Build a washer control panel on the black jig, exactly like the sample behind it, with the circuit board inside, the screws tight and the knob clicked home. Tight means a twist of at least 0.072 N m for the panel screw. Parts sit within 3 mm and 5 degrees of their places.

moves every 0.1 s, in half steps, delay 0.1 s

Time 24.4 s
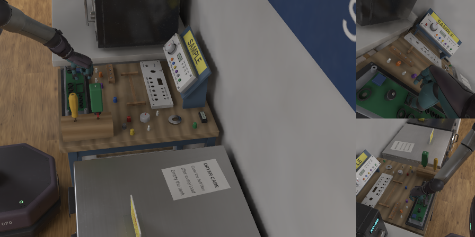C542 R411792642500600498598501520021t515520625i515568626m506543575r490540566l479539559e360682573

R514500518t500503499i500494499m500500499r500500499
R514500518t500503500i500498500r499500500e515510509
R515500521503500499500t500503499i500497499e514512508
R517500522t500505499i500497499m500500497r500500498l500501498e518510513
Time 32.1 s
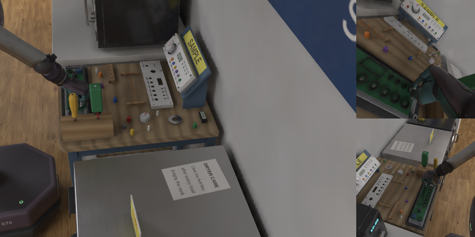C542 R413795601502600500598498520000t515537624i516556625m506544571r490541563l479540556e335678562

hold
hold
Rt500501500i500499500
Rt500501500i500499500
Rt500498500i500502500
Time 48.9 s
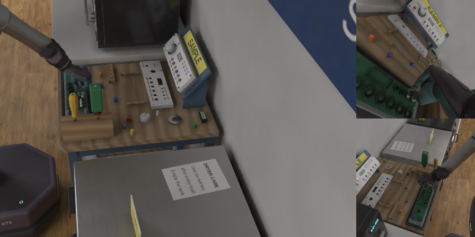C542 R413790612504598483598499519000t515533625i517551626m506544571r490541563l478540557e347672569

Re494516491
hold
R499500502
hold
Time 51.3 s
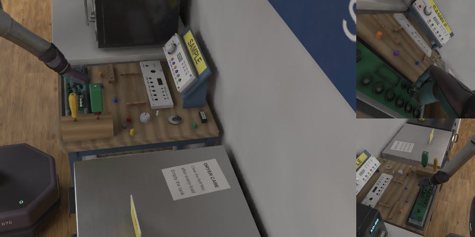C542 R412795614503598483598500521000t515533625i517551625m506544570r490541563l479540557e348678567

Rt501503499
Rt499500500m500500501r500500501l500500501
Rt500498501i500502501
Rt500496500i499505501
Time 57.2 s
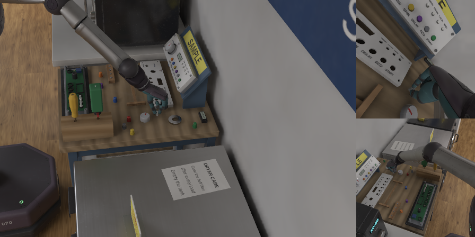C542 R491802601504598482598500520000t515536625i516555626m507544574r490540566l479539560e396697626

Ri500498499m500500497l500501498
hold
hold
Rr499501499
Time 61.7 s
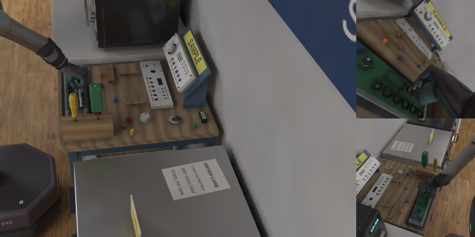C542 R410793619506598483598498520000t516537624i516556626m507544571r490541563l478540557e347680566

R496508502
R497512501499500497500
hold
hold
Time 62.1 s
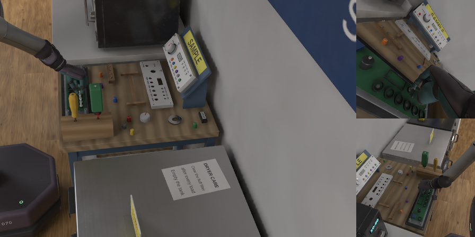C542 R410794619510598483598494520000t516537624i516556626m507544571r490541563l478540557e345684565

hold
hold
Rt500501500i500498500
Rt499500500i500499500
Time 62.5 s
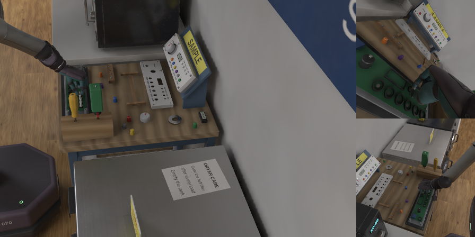C542 R409795619510598483598494520000t516537624i516556626m507544571r490541563l478540557e345685564

Rt500498500i500502500
Rt500496500i499504500
Rt500496500i499505500
Rt500498500i499505500m500500501r500500501l500500501
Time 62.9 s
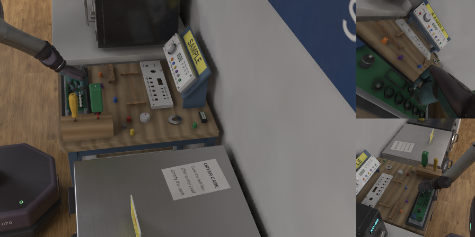C542 R409795619510598483598494520001t515535624i516557626m507544571r490541563l478540557e345685564

Rt500499500m500500502r500500502
Ri500502499
Rm500500502r500500502l501499502
hold
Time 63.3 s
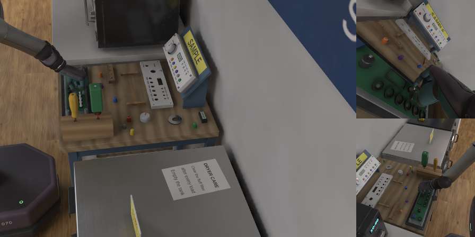C542 R409795619510598483598494520005t515532624i515562626m507544572r490541564l478540558e345685564

R499492502m500500501
R499480502r500500501
R505466503
R516458505e505458508
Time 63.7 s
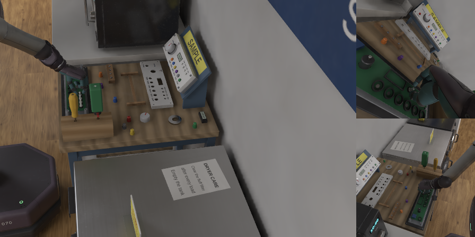C542 R410794619510598483598494520006t515532624i515562625m507544574r490540566l479539559e345684565

R539458510
R570462515
R595470521e569464545
R607476524e574472551
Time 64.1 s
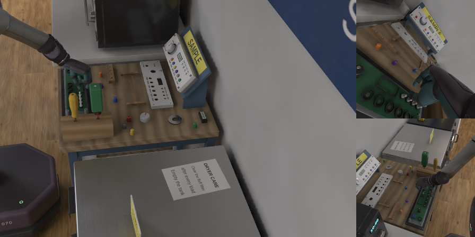C542 R415787620510598483598494520006t515532624i515562625m507544574r490540566l479539559e349677568

R598482523e567482548
R580488519
R554492512501500498500
R526496507
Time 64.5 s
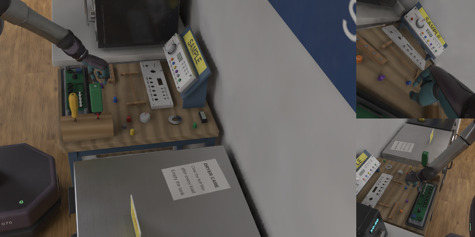C542 R433784624509598483598494520006t515532624i515562625m507544574r490540566l479539559e361673576

hold
hold
hold
Rt500498500i500502501m499500501
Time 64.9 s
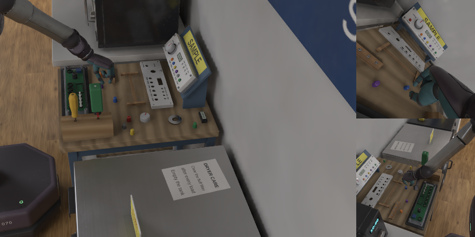C542 R436784625510598483598494520006t515532624i515562625m507544574r490540566l479539559e363672578

Rt499489502i500513503m499501510
Rt499474503i502527503m498512534
Rt500463500i504532500m498541548
Rt501466497i507529497m500554540
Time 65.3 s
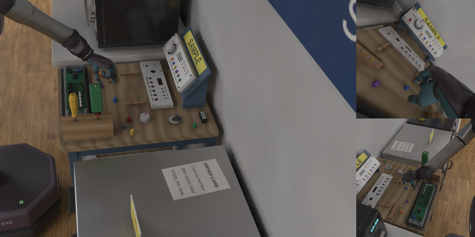C542 R436784625510598483598493520034t514515627i516582629m505548597r490540566l479539559e363673578

Ri507518496m502549518
Rm502528502
Rt500497499m501512499
hold
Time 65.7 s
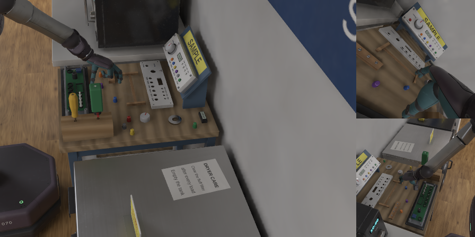C542 R436784625510598483598493520096t516488623i524604625m506603626r490540566l479539559e363673578

hold
hold
B502497500
B506489500
B513477500
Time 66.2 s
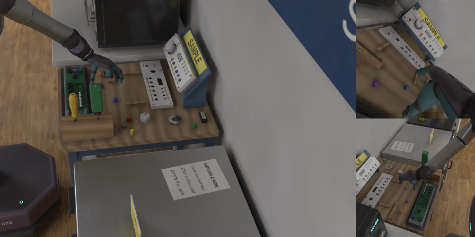C542 R437784625510598483598493520096t515488623i524605625m506606625r490540566l479539559e363673578

B519465500
B525455500
B528449500
B530447499
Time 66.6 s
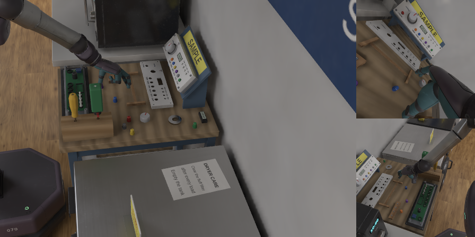C542 R447784614510598483598493520096t515488623i524605625m506606625r490540566l479539559e374673566

B529448499
B527452500
B523458500
R496496502 B519466500
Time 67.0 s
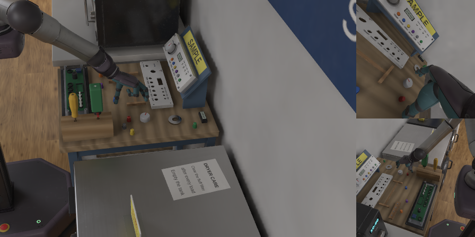C542 R466784594510598483598494520096t515488623i524605625m506606625r490540566l479539559e392673548

B513477500
B506490500
hold
hold
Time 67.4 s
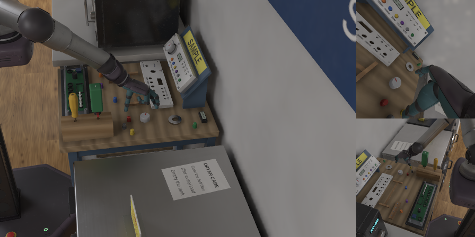C542 R475784585510598483598494520096t515488623i524605625m506606625r490540566l479539559e401672539

hold
hold
hold
hold
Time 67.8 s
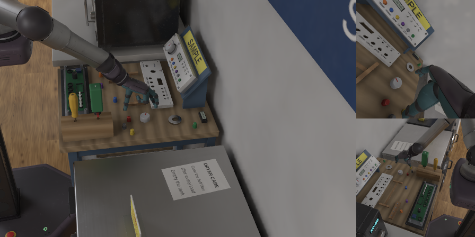C542 R474784586510598483598493520096t515488623i524605625m506606625r490540566l479539559e400673540

hold
R507494500t500506501i500496501m500497500
R519488500t500516501i500488501m500488500
R540486499t500516501i500488501
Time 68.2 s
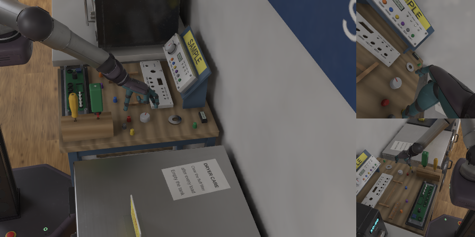C542 R475784586510598483598493520096t515489623i524604625m506605625r490540566l479539559e401672540

R558488501499500502500t500513500m500489500
R575492500501500503500t499513500i500493499m500488500e547484550
R588496503501500503500t499514500i500491499m500488500e553488559
R594500504501500503500t500515500i500490500m500488500e558496566
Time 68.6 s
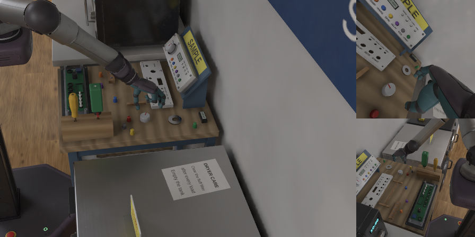C542 R484782586509598483598495520068t515507624i524591626m506591625r490540566l479539559e406669546

R595502507i500488500m500488500e561498576
R595504510499500502500t500502500i500488500m500488500e562498586
R593506513499500502500t500501500i500490500m500495500e563502596
R589508515t500502500m500496500e561504606
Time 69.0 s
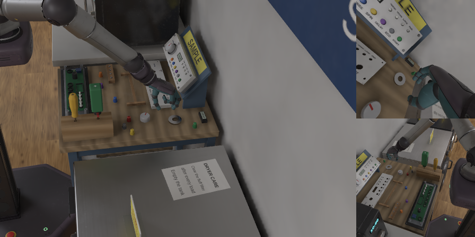C542 R500783586507598483598497520039t515521624i524576626m506575626r490540566l479539559e417668558

R583508518t500502500i500499500r500500499l500500499e554514599
R583510521500502500500t500502500i500499500r501500500l500500501e543544564
R586514525t500502499i500498499m500498499r500500499l500500499
R586522528t500501500i500499500m500499500r500500501l500500501
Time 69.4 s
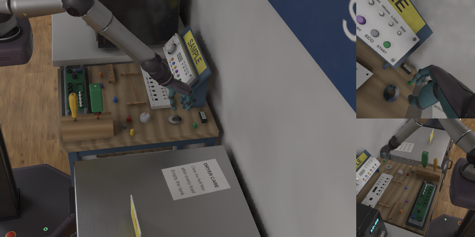C542 R516785589506598483598497520034t515522624i524571626m506571626r490540566l479539559e426671575

R584528531501500503500
R575534535m500501500
R562542536
R543542529499500502500
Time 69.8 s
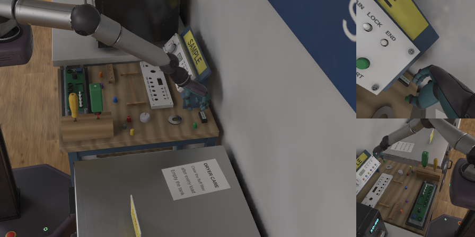C542 R531790595504599483598499519032t515523624i524571626m506570625r490540566l478539560e431690576

R525540520
R511528509
hold
hold
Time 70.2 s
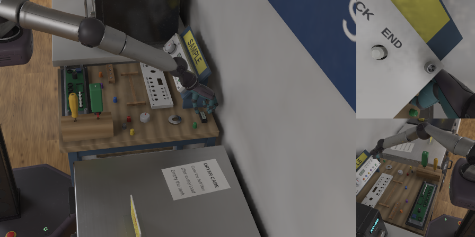C542 R537797599503599483598501519033t515523624i524571626m506571625r490540567l478539560e432703583

hold
hold
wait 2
R496498502
hold
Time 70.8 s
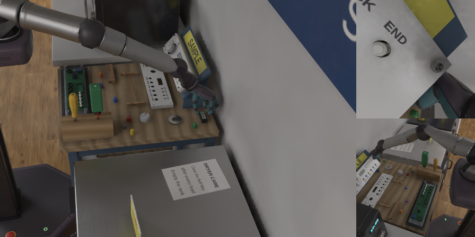C542 R537798599503598483598500519033t515523624i524571626m506571625r490540567l478539560e432704583

hold
hold
hold
R498504499
R498512499
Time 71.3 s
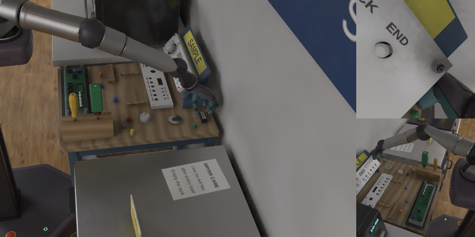C542 R537798599503598483598500519033t515523624i524571626m506571625r490540567l478539560e433704583

R498524499
R497530498
R496524500
hold
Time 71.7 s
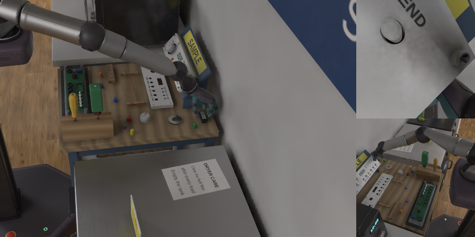C542 R537802599503598483598500519033t515523624i524571626m506571625r490540567l478539560e432707584

hold
Rt500505500i500494500m500496500
hold
Rt500505500i500494500m500496500
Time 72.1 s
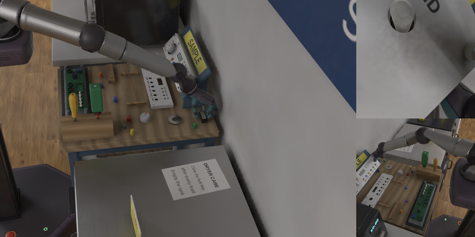C542 R537803599503598483598500519028t515525624i524568626m506569625r490540567l478539560e432709585

Rt500505500i500494500m500495500
Ri500494500
Rt500499499i500499499m500495500
Rt500503499i499497499m500499500
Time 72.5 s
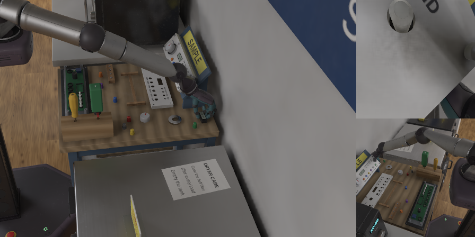C542 R537803599503598483598500519021t515528625i524563626m506565625r490540567l478539560e432709585

Rt501507498i499496498r500500498l501500498
Rr500500497l501500497
Ri500497499
Rt501506499m500499499r500500497l500500497
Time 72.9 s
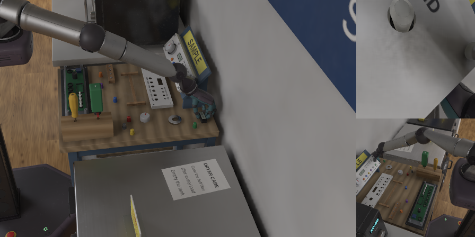C542 R537803599503598483598500519021t515528624i524563625m506565625r490540564l479539558e432709585

hold
hold
R497480501r500501498l500501499
R497458501
R497424501
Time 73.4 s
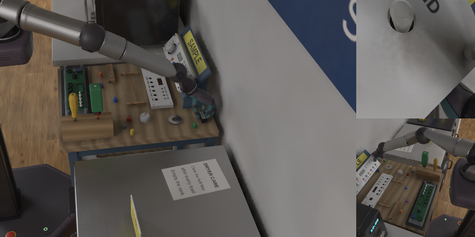C542 R537802599503598483598500519021t515528624i524563625m506565625r490540562l479539556e432708584

R494400501
R488378504e494392475
R482368506
R476364509
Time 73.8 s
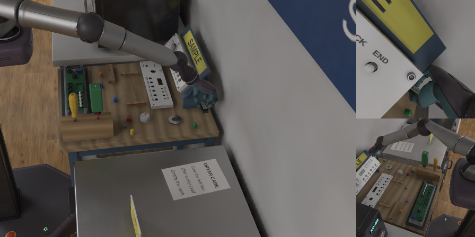C542 R537787599504598483598500519021t515528624i524563625m506565625r490541561l478540555e432694580

R470364510
R463368515
R452372520
R438380525e456386491
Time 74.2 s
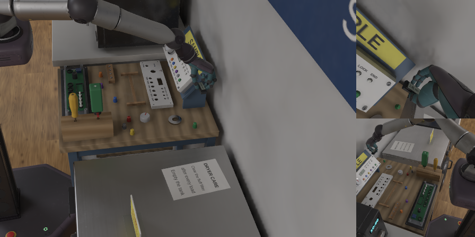C542 R533767600504598483598500519021t515528624i524563625m506565625r490541561l478540555e428674576

R424392531
R410420536
R402454540
R400500539
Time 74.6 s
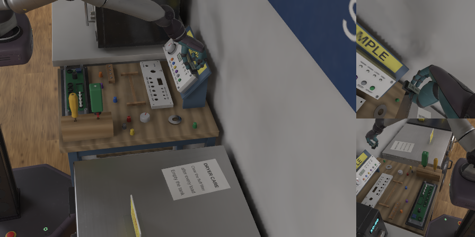C542 R521745605504598483598499519021t515528624i524563625m506565625r490541561l478540555e419654575

R407542536
R425582529
R444602522
R465598514
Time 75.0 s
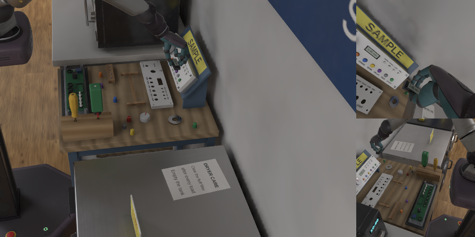C542 R505750612504598483598499519021t515528624i524563625m506565625r490541561l478540555e415644580

R481578507
R492546502
R496522500
R497504501
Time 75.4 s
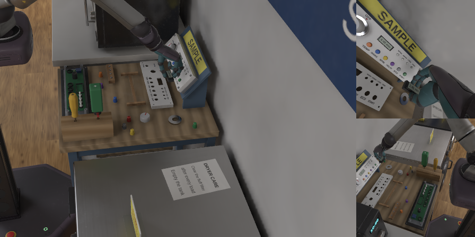C542 R501765613503598483598500519021t515528624i524563625m506565625r490541561l478540555e420649584

hold
hold
B497497500
B487490500
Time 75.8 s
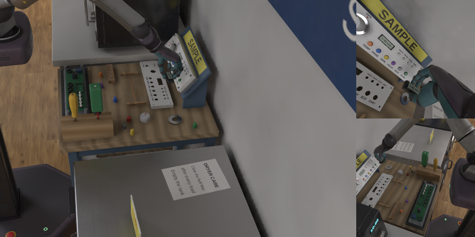C542 R501765613503598483598500519021t515528624i524563625m506565625r490541561l478540555e420649584

B476480500
B469474500
B470475500
B479483500
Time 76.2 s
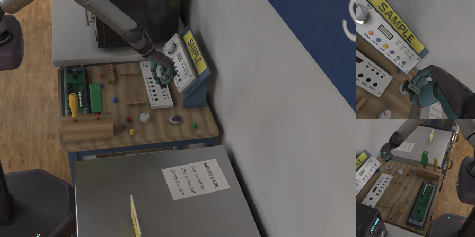C542 R493765602503598483598500519021t515528624i524563625m506565625r490541561l478540555e413649575

hold
hold
hold
hold
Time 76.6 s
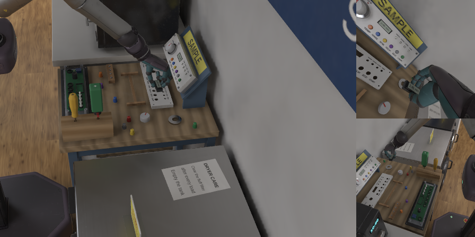C542 R491765599503598483598500519021t515528624i524563625m506565625r490541561l478540555e409649569

hold
hold
hold
hold
